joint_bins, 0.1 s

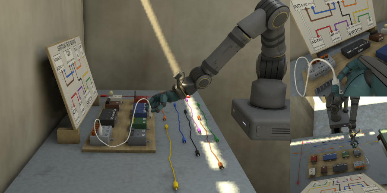R joints -73 36 -52 126 11 -17 100, 529 165 118, 55 58 -61, 62 -76 -16, 3, tips 15 27 91, 16 48 92, 6 38 53. Torso joints 522. Base. Camera 536 1273 470, 1 -97 -26, -100 -1 1

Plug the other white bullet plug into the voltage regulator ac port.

128 139 129 124 135 125 128 0 128 128 128 128 128 128 128 128 128 128 128 128 128
